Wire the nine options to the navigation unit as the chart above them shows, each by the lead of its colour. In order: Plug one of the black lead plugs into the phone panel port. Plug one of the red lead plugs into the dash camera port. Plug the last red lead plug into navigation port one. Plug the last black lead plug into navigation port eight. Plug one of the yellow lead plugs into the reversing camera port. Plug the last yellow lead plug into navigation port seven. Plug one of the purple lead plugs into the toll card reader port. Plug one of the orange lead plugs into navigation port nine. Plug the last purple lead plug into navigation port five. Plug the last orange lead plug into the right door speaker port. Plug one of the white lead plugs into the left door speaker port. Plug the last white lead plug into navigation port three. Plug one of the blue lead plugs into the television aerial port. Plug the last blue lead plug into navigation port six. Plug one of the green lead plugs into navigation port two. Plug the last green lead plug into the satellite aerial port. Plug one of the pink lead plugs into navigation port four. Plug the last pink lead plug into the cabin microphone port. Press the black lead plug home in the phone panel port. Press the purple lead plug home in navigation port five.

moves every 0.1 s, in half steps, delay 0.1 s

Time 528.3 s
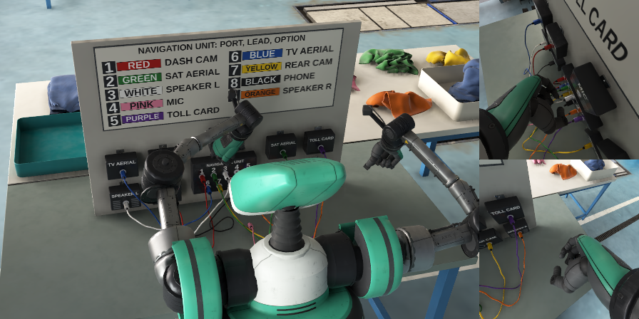C535 R601754610458591500556526578009t518530607i517565608m506543574r490541566l479539560e653737526 L502756628529581550589457518010t517471606i518435608m506456574r490460566l479461559e458714543

hold
hold
hold
hold
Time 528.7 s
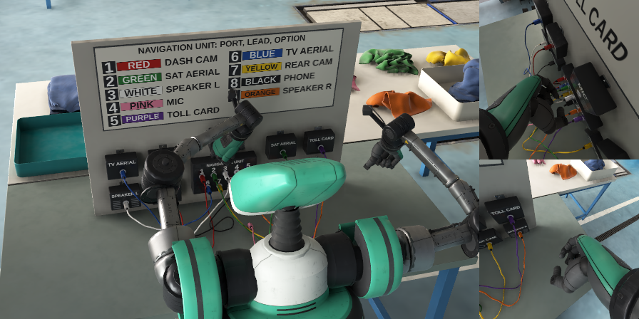C535 R601754610458591500556526578009t518530607i517565608m506543574r490541566l479539560e653737526 L502756628529581550589457518010t517471606i518435608m506456574r490460566l479461559e458714543

hold
hold
hold
hold
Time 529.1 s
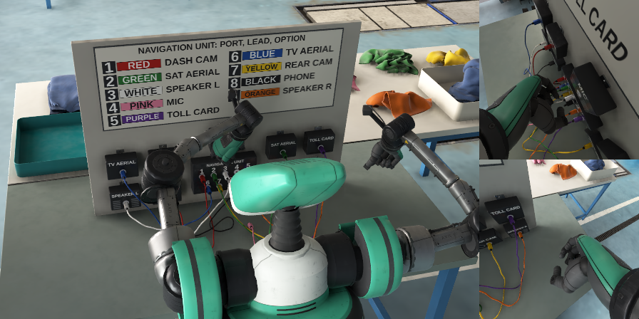C535 R601754610458591500556526578009t518530607i517565608m506543574r490541566l479539560e653737526 L502756628529581550589457518010t517471606i518435608m506456574r490460566l479461559e458714543

hold
hold
hold
hold
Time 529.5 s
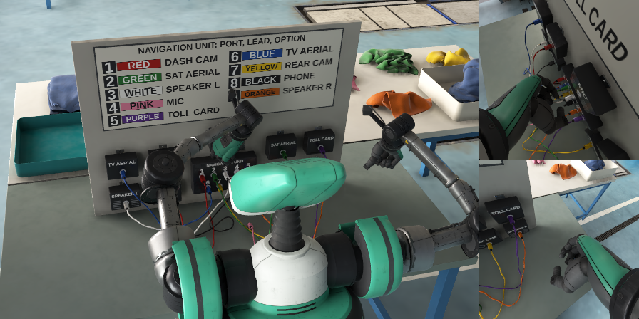C535 R601754610458591500556526578009t518530607i517565608m506543574r490541566l479539560e653737526 L502756628529581550589457518010t517471606i518435608m506456574r490460566l479461559e458714543

hold
hold
hold
hold
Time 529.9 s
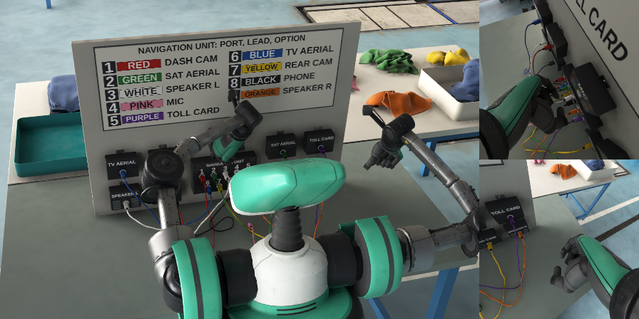C535 R601754610458591500556526578009t518530607i517565608m506543574r490541566l479539560e653737526 L502756628529581550589457518010t517471606i518435608m506456574r490460566l479461559e458714543

hold
hold
hold
hold
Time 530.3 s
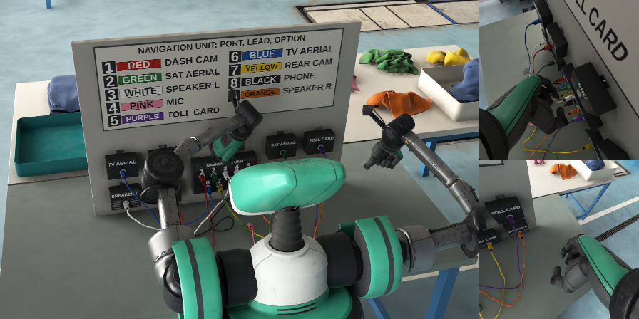C535 R601754610458591500556526578009t518530607i517565608m506543574r490541566l479539560e653737526 L502756628529581550589457518010t517471606i518435608m506456574r490460566l479461559e458714543

hold
hold
hold
hold
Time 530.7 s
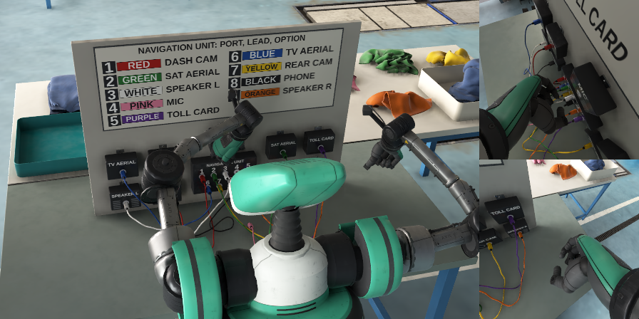C535 R601754610458591500556526578009t518530607i517565608m506543574r490541566l479539560e653737526 L502756628529581550589457518010t517471606i518435608m506456574r490460566l479461559e458714543

hold
hold
hold
hold
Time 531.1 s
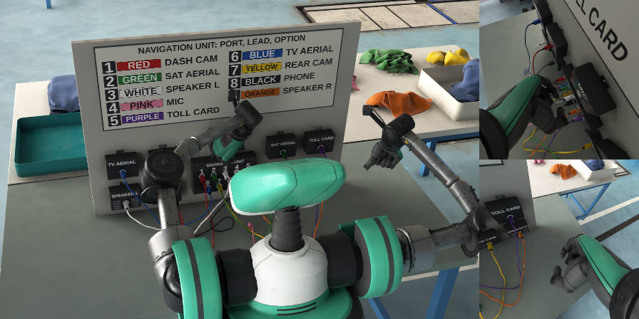C535 R601754610458591500556526578009t518530607i517565608m506543574r490541566l479539560e653737526 L502756628529581550589457518010t517471606i518435608m506456574r490460566l479461559e458714543

hold
hold
hold
hold
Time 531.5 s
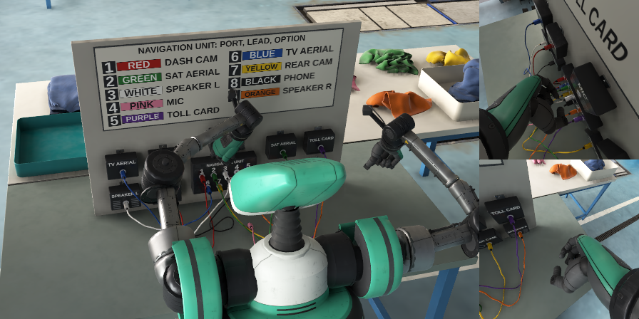C535 R601754610458591500556526578009t518530607i517565608m506543574r490541566l479539560e653737526 L502756628529581550589457518010t517471606i518435608m506456574r490460566l479461559e458714543

hold
hold
hold
hold
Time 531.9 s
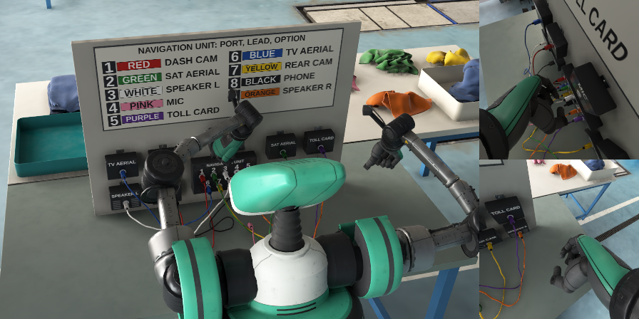C535 R601754610458591500556526578009t518530607i517565608m506543574r490541566l479539560e653737526 L502756628529581550589457518010t517471606i518435608m506456574r490460566l479461559e458714543

hold
hold
hold
hold
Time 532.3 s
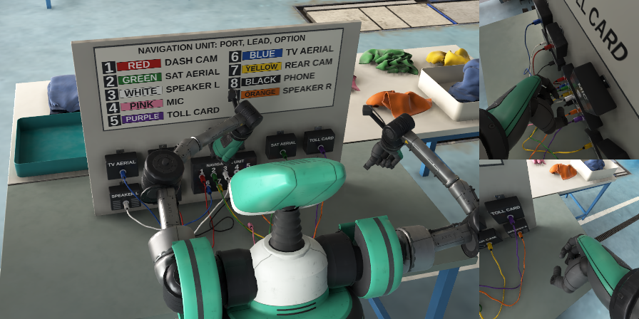C535 R601754610458591500556526578009t518530607i517565608m506543574r490541566l479539560e653737526 L502756628529581550589457518010t517471606i518435608m506456574r490460566l479461559e458714543

hold
hold
hold
hold
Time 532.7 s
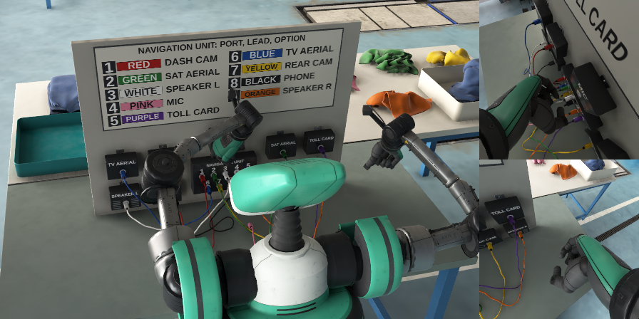C535 R601754610458591500556526578009t518530607i517565608m506543574r490541566l479539560e653737526 L502756628529581550589457518010t517471606i518435608m506456574r490460566l479461559e458714543

hold
hold
hold
hold
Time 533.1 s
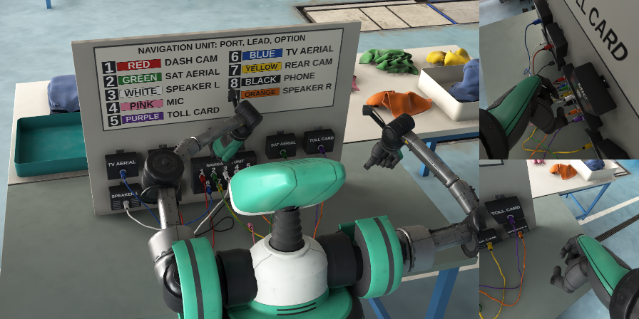C535 R601754610458591500556526578009t518530607i517565608m506543574r490541566l479539560e653737526 L502756628529581550589457518010t517471606i518435608m506456574r490460566l479461559e458714543

hold
hold
hold
hold
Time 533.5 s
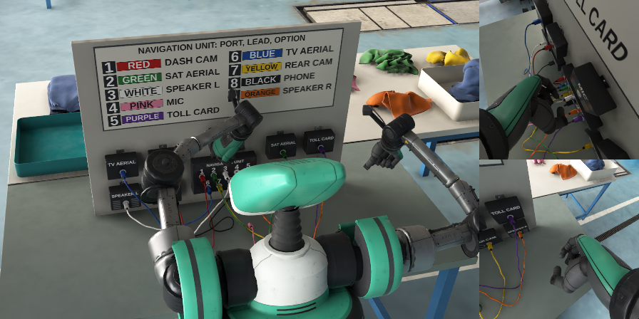C535 R601754610458591500556526578009t518530607i517565608m506543574r490541566l479539560e653737526 L502756628529581550589457518010t517471606i518435608m506456574r490460566l479461559e458714543

hold
hold
hold
hold
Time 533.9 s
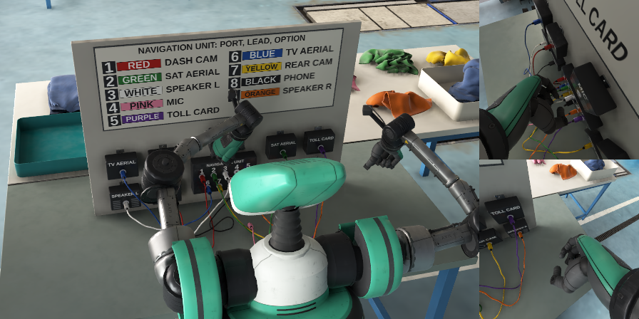C535 R601754610458591500556526578009t518530607i517565608m506543574r490541566l479539560e653737526 L502756628529581550589457518010t517471606i518435608m506456574r490460566l479461559e458714543

hold
hold
hold
hold
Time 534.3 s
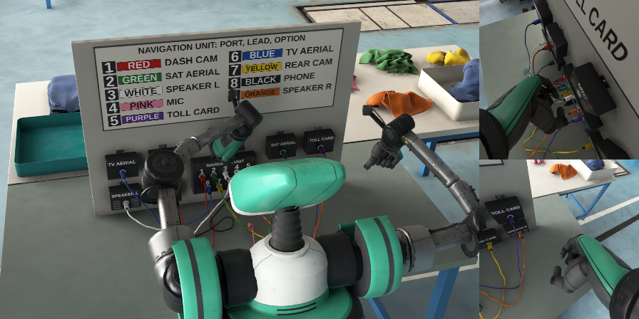C535 R601754610458591500556526578009t518530607i517565608m506543574r490541566l479539560e653737526 L502756628529581550589457518010t517471606i518435608m506456574r490460566l479461559e458714543

hold
hold
hold
hold
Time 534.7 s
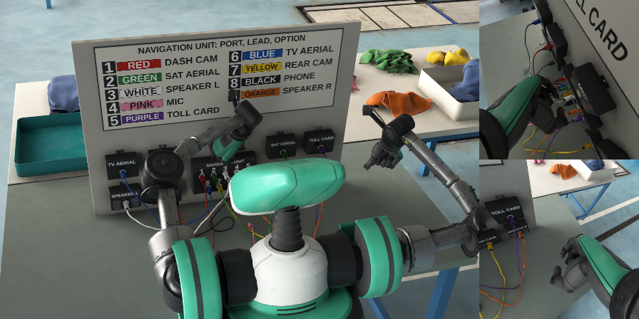C535 R601754610458591500556526578009t518530607i517565608m506543574r490541566l479539560e653737526 L502756628529581550589457518010t517471606i518435608m506456574r490460566l479461559e458714543

hold
hold
hold
hold
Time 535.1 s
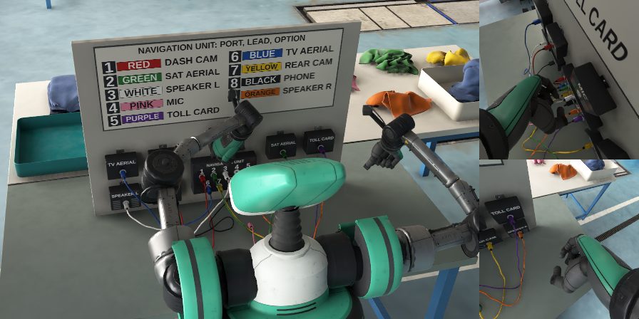C535 R601754610458591500556526578009t518530607i517565608m506543574r490541566l479539560e653737526 L502756628529581550589457518010t517471606i518435608m506456574r490460566l479461559e458714543

hold
hold
hold
hold
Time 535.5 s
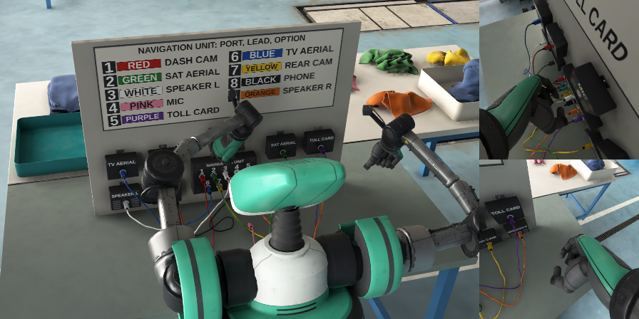C535 R601754610458591500556526578009t518530607i517565608m506543574r490541566l479539560e653737526 L502756628529581550589457518010t517471606i518435608m506456574r490460566l479461559e458714543

hold
hold
hold
hold
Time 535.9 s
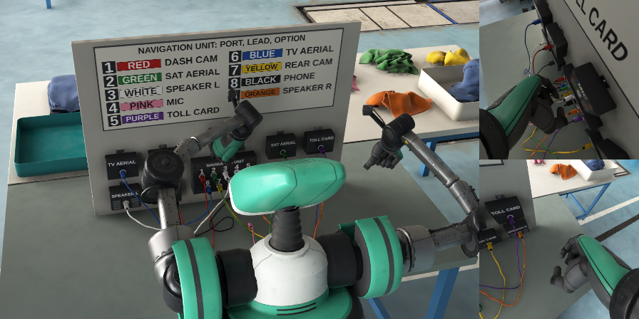C535 R601754610458591500556526578009t518530607i517565608m506543574r490541566l479539560e653737526 L502756628529581550589457518010t517471606i518435608m506456574r490460566l479461559e458714543

hold
hold
hold
hold
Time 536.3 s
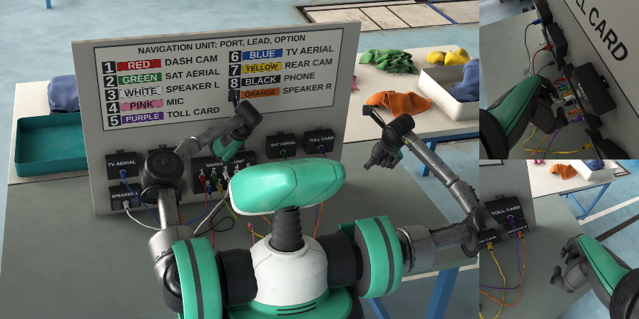C535 R601754610458591500556526578009t518530607i517565608m506543574r490541566l479539560e653737526 L502756628529581550589457518010t517471606i518435608m506456574r490460566l479461559e458714543

hold
hold
hold
hold
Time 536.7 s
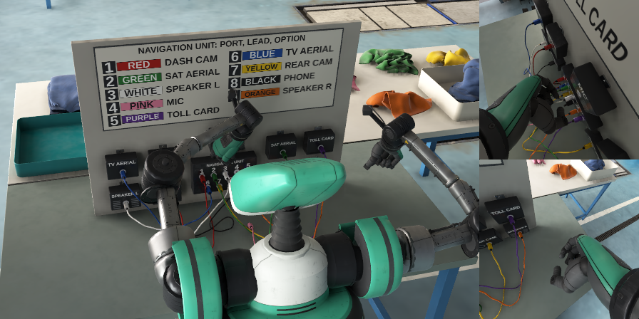C535 R601754610458591500556526578009t518530607i517565608m506543574r490541566l479539560e653737526 L502756628529581550589457518010t517471606i518435608m506456574r490460566l479461559e458714543

hold
hold
R491512502503514497500t500498500i500501500 L504486474499498504500
R481526503505528495500t500497500i500502500 L507472446499498506500
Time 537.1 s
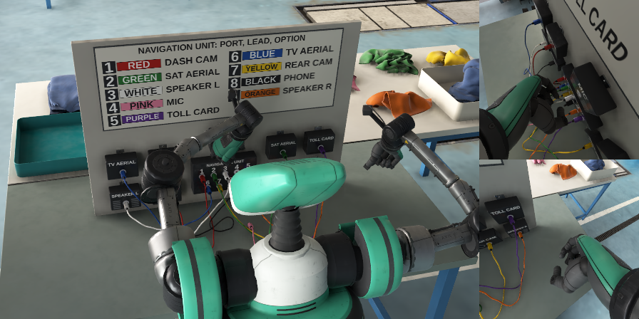C535 R601754610458591501557526578010t518530607i517565608m506543574r490541566l479539560e653737526 L502756628529582550589458518010t517471606i518435608m506456574r490460566l479461559e458714543

R456538501508538492500i500502500 L510462428498500508500
R433542497509544490500 L506460419498502508500
R404534490509536490500 L490464417498504508500
R383524481506526493500 L467472419496508507500
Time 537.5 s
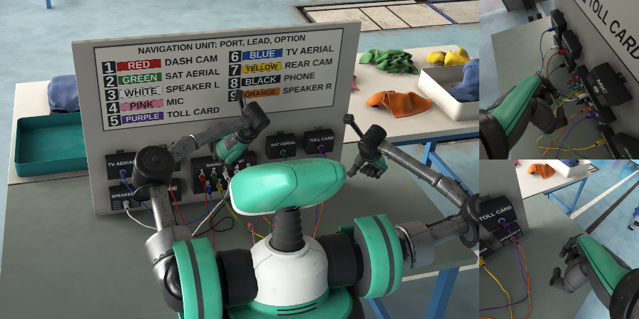C535 R591762611466593516578518560013t518527607i517567608m506543574r490541566l479539560e651733531 L503749613524583550591463518010t517471606i518435608m506456574r490460566l479461559e453708539

R374516474503518497500e435430587 L431486429494516507500
R373514472501516496500e420426587 L403498436495522505500
R375512472503514497500e400432586 L385508442495524503500e390512421
R373514472503514497500e387444581 L382510445495524503500e395520411
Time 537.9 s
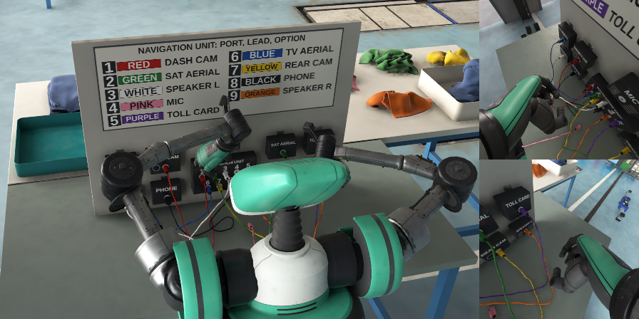C535 R565766606473593523586513549013t518527607i517567608m506543574r490541566l479539560e638718549 L488747598526585545594467507010t517471606i518435608m506456574r490460566l479461559e436706529

R375512472500514498500e374454573 L384510446495524503500e408528407
R374514474500514498500 L386510446495524505500
R374518474501518496500e350462547 L388508447495524505500
R378526475501522494500e338460527 L388510447495524503500
